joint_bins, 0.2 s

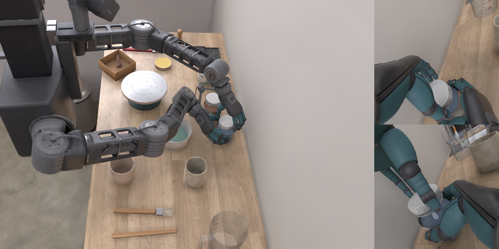R joints 74 -10 -106 53 -156 105 12, 666 -7 46, 89 -15 -44, -17 -99 -1, 65, tips 15 9 124, 21 88 125, 4 89 125, -12 91 122. L joints 82 19 -83 68 85 -56 -6, 656 -13 106, 0 2 -100, -58 81 1, 73, tips 15 -2 124, 21 -90 126, 4 -91 125, -13 -91 121. Torso joints 372. Base. Camera 252 -934 1249, 16 62 -77, 98 -17 7

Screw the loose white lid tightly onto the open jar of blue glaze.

128 128 128 128 128 128 128 132 128 128 128 129 128 128 128 128 128 128 128 128 134 129 117 146 79 123 224 194 128 128 128 128 128 128 128 128 128 128 128 128 128 128 128 128
